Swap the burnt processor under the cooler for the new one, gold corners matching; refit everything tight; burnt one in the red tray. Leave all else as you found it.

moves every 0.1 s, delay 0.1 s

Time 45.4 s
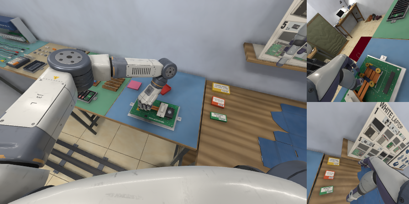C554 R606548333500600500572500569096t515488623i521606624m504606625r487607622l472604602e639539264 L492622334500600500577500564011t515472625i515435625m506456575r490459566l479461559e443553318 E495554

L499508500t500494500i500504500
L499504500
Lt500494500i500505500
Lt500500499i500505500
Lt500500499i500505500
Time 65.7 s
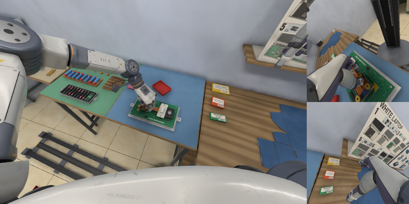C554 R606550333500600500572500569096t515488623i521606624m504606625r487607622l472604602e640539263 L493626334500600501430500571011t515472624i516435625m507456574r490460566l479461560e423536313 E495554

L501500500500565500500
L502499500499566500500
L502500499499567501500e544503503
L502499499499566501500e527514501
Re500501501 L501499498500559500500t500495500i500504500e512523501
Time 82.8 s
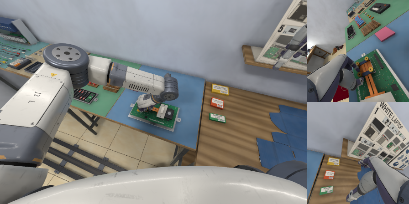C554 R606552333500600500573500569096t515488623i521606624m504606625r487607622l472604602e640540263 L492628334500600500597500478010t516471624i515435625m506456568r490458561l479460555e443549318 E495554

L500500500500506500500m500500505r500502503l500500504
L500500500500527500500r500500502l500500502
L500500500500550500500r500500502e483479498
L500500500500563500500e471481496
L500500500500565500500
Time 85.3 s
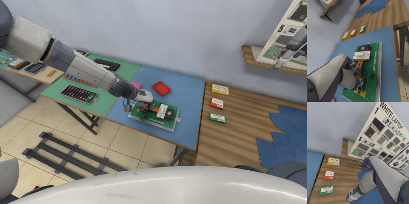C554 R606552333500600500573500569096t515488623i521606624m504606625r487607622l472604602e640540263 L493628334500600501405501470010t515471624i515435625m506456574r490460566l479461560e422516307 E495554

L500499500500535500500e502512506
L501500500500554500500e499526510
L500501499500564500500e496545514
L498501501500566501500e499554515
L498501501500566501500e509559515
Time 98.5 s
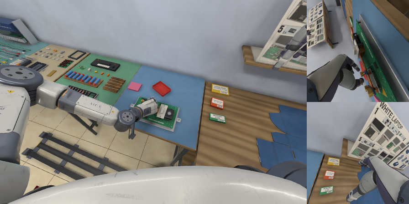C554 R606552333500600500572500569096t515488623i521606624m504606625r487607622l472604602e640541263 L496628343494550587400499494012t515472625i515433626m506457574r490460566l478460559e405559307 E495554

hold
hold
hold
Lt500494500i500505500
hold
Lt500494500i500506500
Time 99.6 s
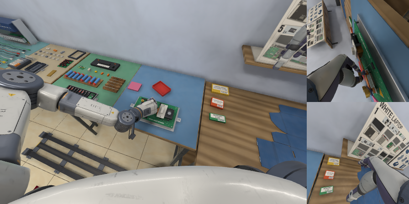C554 R606552333500600500572500569096t515488623i521606624m504606625r487607622l472604602e640541263 L496629343494550587400500494001t515465625i517441626m506457574r490460565l479461559e404561306 E495554

Li511547463m500500497r500500497l501500497
Lt508451465m500500497r500500497
Lt508455468m500500497l500500498
Lt508456469i512551463m500500497r500500497l500500498
hold
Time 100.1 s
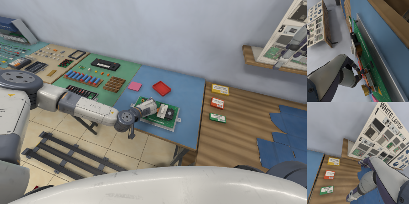C554 R606551333500600500573500569096t515488623i521606624m504606625r487607622l472604602e640541263 L496629344494550586400500494000t515460623i515438625m507457569r490460560l479460555e404561306 E495554

L504499499500499500500m500500497r500499497l500499498
L505499499500490500500
L507499500500479500500m500500497l500499498
L508500500500472500500e539525513
L508499501501470500500i512550464m500499498r500499499l500499499e543527512
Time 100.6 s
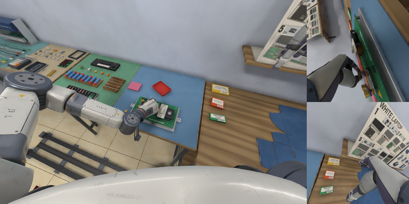C554 R606551333500600500573500569096t515488623i521606624m504606625r487607622l472604602e640541263 L496629344479550584403500476000t514461623i516438624m507456565r490459557l478459552e408564308 E495554

L507499502501470500500e545527509
L507499502501470500500e545527506
L507499503500470500500t509455468m500499499r499498499e545524504
L506499504500472500500
L505499503500481500500
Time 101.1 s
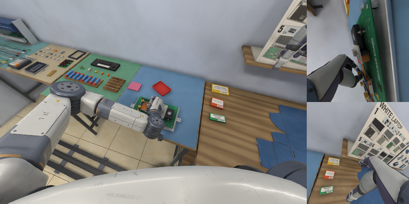C554 R606552333500600500573500569096t515488623i521606624m504606625r487607622l472604602e640541263 L497629344442550564426500433000t515461623i516439624m507455563r490457556l478458551e428577312 E495554

hold
L502500501500498500500
hold
hold
Lt504475488i506530487
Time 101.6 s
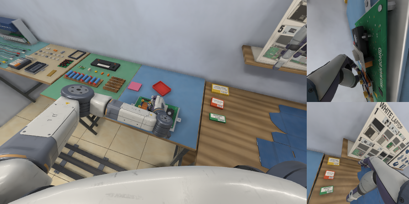C554 R606551333500600500572500569096t515488623i521606624m504606625r487607622l472604602e640541263 L497629344434550556435500424000t515460623i515438624m507455562r490457556l478458551e434581312 E495554

Lt500501500i500501500
Lt500502500i500498500
Lt500502500i500495500
Lt500502499i500495500
Li500498500
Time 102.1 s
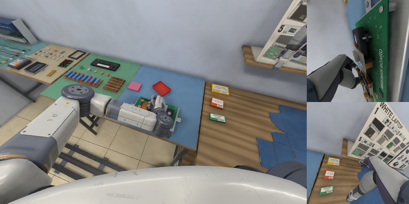C554 R606552333500600500572500569096t515488623i521606624m504606625r487607622l472604602e640541263 L497629344434550556435500424005t514465624i515435625m507455562r490457556l478458551e434580312 E495554

Li500503500
Li500504500
L500498500
L500494500
L500489500498503498500
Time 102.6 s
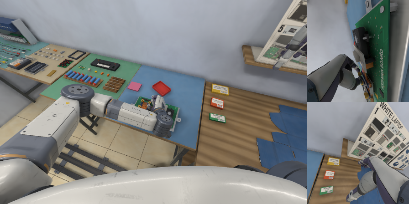C554 R606552333500600500573500569096t515488623i521606624m504606625r487607622l472604602e640541263 L497629344434550556435500424005t515467623i515437625m507455562r490457556l478458551e434580312 E495554

L499485500493508493500
L496484501485515487500t500504501m500501503r500502502l500501502
L493487502476523481500i500499500m500501504r500501504l501502503
L493491502471528479500t501504501m500501508r500503504l501502505
L494492502471527482500i500498501m500500504r500501505l500501503e437483476
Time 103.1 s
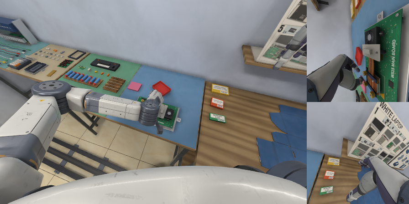C554 R606552333500600500572500569096t515488623i521606624m504606625r487607622l472604602e640541263 L497624344459573554419498442008t515470624i515436625m507456566r490458559l478460553e418574310 E495554

L496494503473524486500r500500504e456483481
L497496503473522488500m499500502r500500504l500500502e472480488
L498496505475522491500r500500502e486487494
L498496506476522494500r500500502l501500502e498503498
L498498505477523496500m500500502r500500502l501500502e508521500
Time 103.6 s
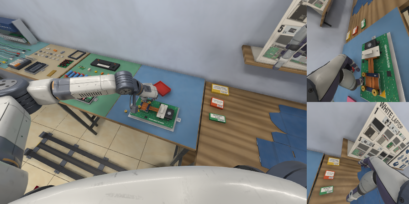C554 R606552333500600500572500569096t515488623i521606624m504606625r487607622l472604602e640541263 L496622344493597525402498480011t515471624i516434626m506456571r490459564l478461557e399565302 E495554

L499499503480531498500m500500502e521523507
L501500501485542500500m500500502
L502499501492550501500m500500502l500500501
L502500500496555501500m500500502
L501500499499558500500e552492522
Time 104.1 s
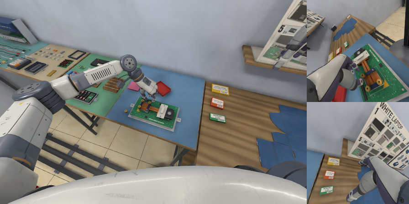C554 R606552333500600500573500569096t515488623i521606624m504606625r487607622l472604602e640541263 L496622345500600501410499543010t515471624i516434626m506457573r490460566l479461559e410572307 E495554

L500500499500560500500
L500500500500559501500e555483516
L500501500500559501500
L500501501501559501500e549478509
L500501500501559501500e543478506
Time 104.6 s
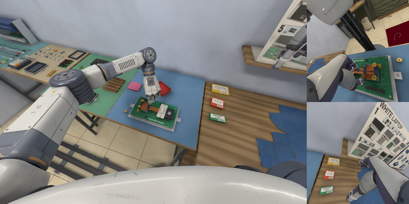C554 R606552333500600500573500569096t515488623i521606624m504606625r487607622l472604602e640541263 L496622344501600500487501599010t515471624i516434626m506457574r490460566l478461560e436567316 E495554

L499500501501558501500
L500500500500556501500
L500500501500546501500e517488501
L500500500500533501500
L499501500500518501500
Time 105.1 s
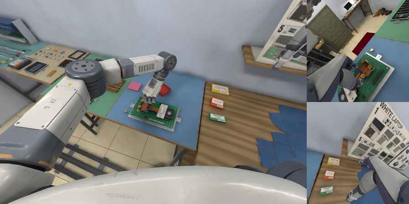C554 R606552333500600500573500569096t515488623i521606624m504606625r487607622l472604602e640541263 L496622345500600500569500572010t515471624i516434626m506457574r490460566l478461560e451560317 E495554

L499500500500508500500
hold
hold
hold
L501504500501500500500
L501507500
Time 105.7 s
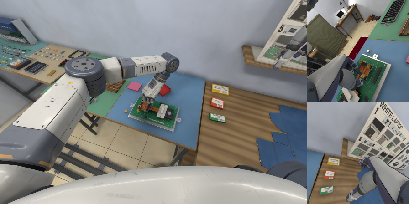C554 R606552333500600500572500569096t515488623i521606624m504606625r487607622l472604602e640541263 L496622344500600500577500564010t515471624i516434626m506457574r490460566l478461560e451558317 E495554

L501512500
L500514501
L500514501
L500510500t500496501i500506500
hold
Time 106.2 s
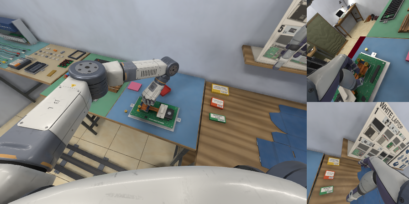C554 R606552333500600500572500569096t515488623i521606624m504606625r487607622l472604602e640541263 L496627345500600500577500564010t515471624i516434626m506457574r490460566l478461560e452561317 E495554

Lt499496500i500506500
Lt500494500i501507500
Lt500499500i501507500
Lt500496498i501505498
Lt500492497i501509496m500500498r500500498l501500499
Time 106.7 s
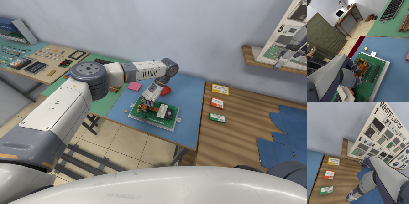C554 R606552333500600500572500569096t515488623i521606624m504606625r487607622l472604602e640541263 L496628345500600500577500564004t515468625i516441627m506457574r490460566l478461560e452562317 E495554

Lt501487496i502512495m500500497r500500497l501500497
L501501501500496500500i502513495m500500497r500500497
L501501501500475499500m500500497r500500497l501500497
L500501501501452499500m500500497r500500497e489509500
L500501500500438499500m500500497r500500497l500500498
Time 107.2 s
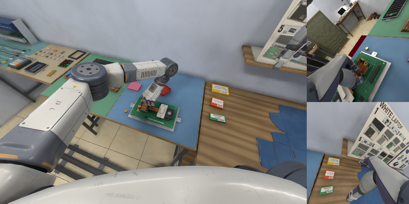C554 R606552333500600500573500569096t515488623i521606624m504606625r487607622l472604602e640541263 L496628345499600500574500567002t515466624i516441626m506456571r490460563l479461557e452563317 E495554

L501501500500435499500
L501502501500434499500i502512496m500500497r500499497l500500498e454512496
L500502501500433499500
L500502501500433499500t504488496m500500497r500499497l500499498
L500502501500433499500e434510482
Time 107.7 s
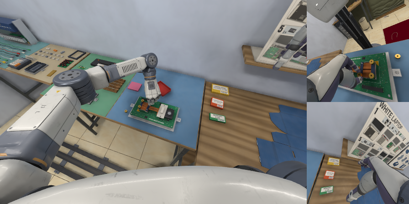C554 R606551333500600500572500569096t515488623i521606624m504606625r487607622l472604602e640541263 L496628345499600501470499595002t514466624i516442625m506456567r490459559l479461553e435568316 E495554

L499501502501433499500i501511496m500500497r500499498l500499498
L499500501501434498500e441498478
L499500500501442498500e454489482
L499500500500451498500t502489497m500499499r499499499l500499500
L499500500500456499500e476480491
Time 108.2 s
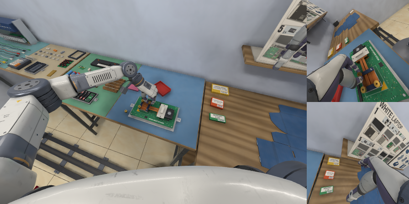C554 R606552333500600500572500569096t515488623i521606624m504606625r487607622l472604602e640541263 L497628345499600501402499518002t515466624i516441626m506456563r490458556l478459551e407569307 E495554

L500500500500459499500e485477496
L499500500500462499500
L499500499500463499500
L499501499500462500500
L500501500500457500500
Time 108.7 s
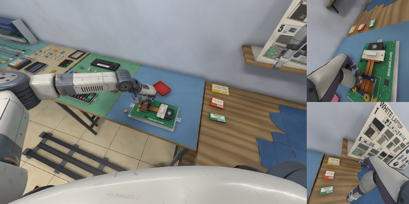C554 R606551333500600500572500569096t515488623i521606624m504606625r487607622l472604602e640541263 L496628345500600500413500451002t515466624i516441626m506455563r490457556l478458551e400561304 E495554

L500500500500453500500
L500500500500447500500e523522508
L500500500500440500500t507489497
L501500499501435500500e548523516
L503500498501434500500t511490497
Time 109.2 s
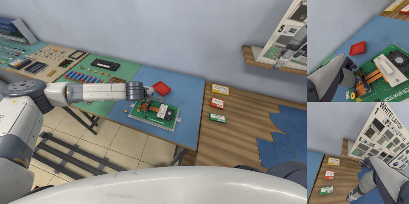C554 R606552333500600500572500569096t515488623i521606624m504606625r487607622l472604602e640541263 L496628345500600500477500403001t510464624i516443625m506455563r490457556l478458551e408570306 E495554

L505500498500434500500e561519514
L505500498499433500500e561502515
L505500499499433500500e558480517
L505500501500434500500i501509497e554467516
L504499502500449500500t505495499i501505499e540470511
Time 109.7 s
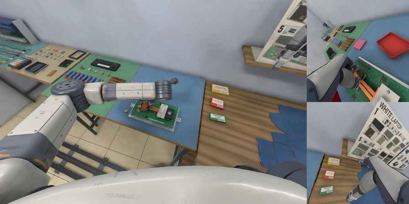C554 R606551333500600500573500569096t515488623i521606624m504606625r487607622l472604602e640541264 L496629345501600500577500436000t510464623i516443625m506455562r490457556l478458551e434574314 E495554

L503499503500473501500t499500500i500501500
Lt499502500i500499499
L501500502t501504500i500498499
Lt502504500i500497499
hold
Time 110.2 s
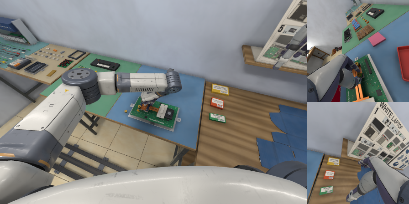C554 R606551333500600500572500569096t515488623i521606624m504606625r487607622l472604602e640541263 L496628345499600502597501477005t508467623i516440625m506455563r490457556l478458551e444567316 E495554

hold
Lt502501500i499499500m500500502r500502503l500500502
Lt504501501i500498501m500501507r500502506l500500503
Lt504501501i500498501m500501505r500501505l500501503
Lm500501507l501502505
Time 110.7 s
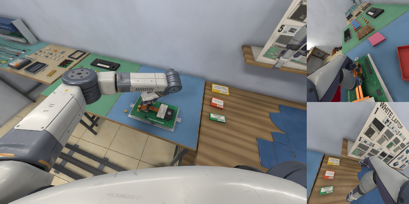C554 R606551333500600500572500569096t515488623i521606624m504606625r487607622l472604602e640541263 L496628345500600501597501477009t512470624i515436625m507456565r490459559l478458553e444567316 E495554

Lt502501500m500500505r500500502l501502504
Lm500500505
L500500500500505500500r500500502l501501502e497493501
L500500500500527500500r500500502l500500502e487477503
L500500500500550500500r500500502e473468503
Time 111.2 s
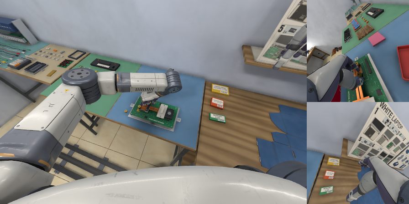C554 R606552333500600500572500569096t515488623i521606624m504606625r487607622l472604602e640541263 L496628345500600501597501475010t515471624i515435626m507457574r490459563l478461558e444566316 E495554

L499500500500563500500r500500502l500500501
L499500499499565500500
L500499500500565500500
L500499500500566500500e448480488
L500499500500565500500
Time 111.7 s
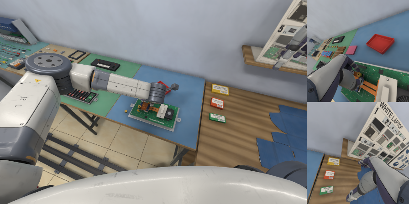C554 R606552333500600500572500569096t515488623i521606624m504606625r487607622l472604602e640541263 L496629345500600500533500406010t515471624i515435626m507457574r490459566l478461560e426554316 E495554

L500500499500565500500e455478483
L500500500500560500500
L499500500500555500500e486467491
L500500502500543499500
L500500502500529499500t499501501
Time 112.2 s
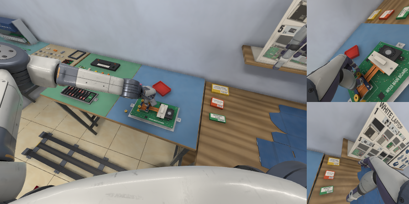C554 R606551333500600500572500569096t515488623i521606624m504606625r487607622l472604602e640541263 L497628344499600500434499425009t516470624i515435626m507457574r490459566l478461560e409542309 E495554

L501500502500518499500
L500500501500514500500e523468502
L502499502500512500500e511489502
L501499502500512500500e482527498
L499501501500513500500e470544496
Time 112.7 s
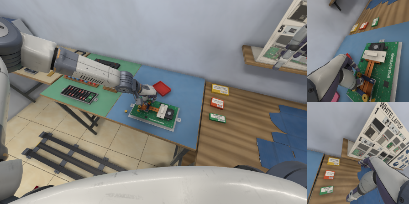C554 R606552333500600500573500569096t515488623i521606624m504606625r487607622l472604602e640541263 L497628345499600501412500453010t515472625i515435626m507457574r490459566l478461560e415529310 E495554

L495501500500514500500
L498500500500515500500e488526497
L501500499500517500500e489533497
L501500500500525501500e491548496
L500500500500533500500e499557497
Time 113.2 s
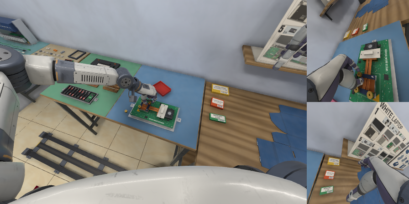C554 R606552333500600500572500569096t515488623i521606624m504606625r487607622l472604602e640541263 L496628345500600501403500475011t515472625i515435626m507457574r490459566l478461560e405546308 E495554

L499501500500539500500e510558499
L499501501500548500500
L500501500500557501500
L501500500500564501500
L502500500500566501500
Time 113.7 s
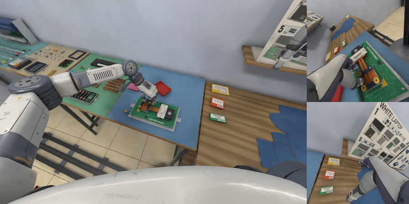C554 R606552333500600500573500569096t515488623i521606624m504606625r487607622l472604602e640541263 L496629345500600501411500545011t515472625i515435626m507457574r490459566l478461560e413568309 E495554

L501499500500567501500e566491517
L500499500500567501500e564483513
L500499500501567501500
L500499501501566502500
L499499501502566502500
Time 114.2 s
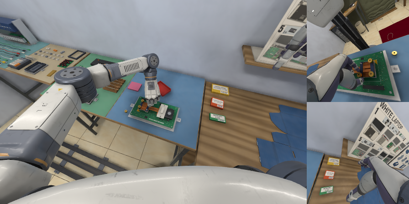C554 R606552333500600500573500569096t515488623i521606624m504606625r487607622l472604602e640541263 L497628344502600500502500600011t515472625i515435626m507457574r490459566l478461560e442565317 E495554

L496499502501564502500t500495500i501505500
L492499504501546502500t500493500i501507500
Lt500493500i501507500
L495501503501506501500t500494500i501507500
L500501501t501495498i501505498
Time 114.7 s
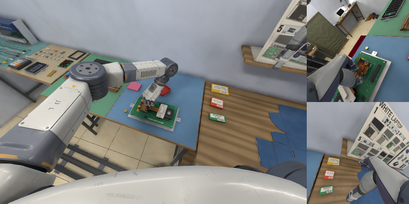C554 R606552333500600500573500569096t515488623i521606624m504606625r487607622l472604602e640541263 L496628345501600500576500565004t514467625i516440626m507457574r490459566l478461560e452562317 E495554

Lt503490496i501507497m500500498r500500498l501500498
L501500500500498500500t503486495i502511495m500500497r500500497
L500500500500480499500i502512496m500500497l501499497
L500500500501456499500m500500497r500500497
L500500500501439500500m500500497r500500497l501500497
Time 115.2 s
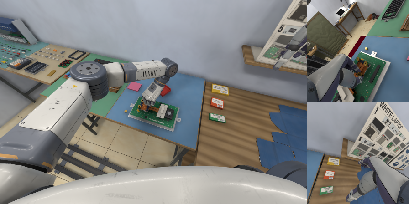C554 R606552333500600500572500569096t515488623i521606624m504606625r487607622l472604602e640541263 L496628345500600500571500570002t514466624i516441626m507456571r490459563l479461558e452562317 E495554

L500500500500435500500m500500497l500500498e467514497
L500501500500435499500m500500497r500499497l500500498
L500501500500434499500e445511493
L499501500500434499500m500500497r500499497l500499498
L500501501501434499500
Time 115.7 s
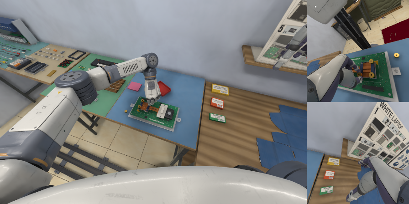C554 R606552333500600500572500569096t515488623i521606624m504606625r487607622l472604602e640541263 L496628345499600501473499596002t513466624i517442625m507456567r490459559l479460554e436569315 E495554

L499501501501434499500e435506479
L499500501501434499500t504488496m500499498r500499498l500499498
L499500500501441499500
L500500500501449499500e464491484
L500500500501455499500
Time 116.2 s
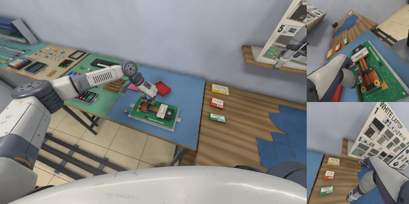C554 R606552333500600500572500569096t515488623i521606624m504606625r487607622l472604602e640541263 L496628345499600500402499520002t514465624i516441626m507455563r490458556l478459551e408571306 E495554

L500500499501457499500e481491491
L500500499501459499500e487510489
L500500499500459499500
L500500499500457500500
L500500500500453500500
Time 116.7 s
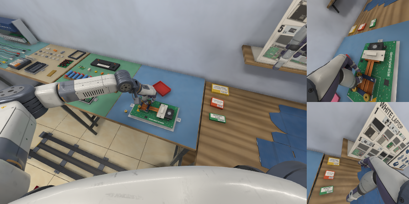C554 R606552333500600500572500569096t515488623i521606624m504606625r487607622l472604602e640541263 L496628345500600501410500456002t515465624i516441626m507455563r490458556l478459551e399572301 E495554

L500500500500449500500
L500500500500443500500
L500500500500437500500
L501500500500434501500e555525514
L501500500500434501500e561519514
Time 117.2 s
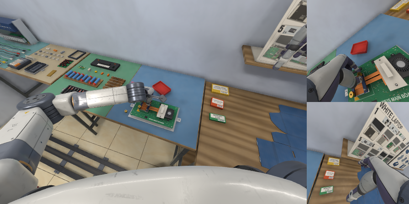C554 R606552333500600500572500569096t515488623i521606624m504606625r487607622l472604602e640541263 L496628345501600500485500401002t515466624i516441626m507455563r490458556l478459551e410583303 E495554

L501500499500439501500e556502517
L501500499499444501500e548476523
L501500499499444501500e546447529
L500499500499439501500e546437526
L500499500499448501500t502494499i500506498e537455515
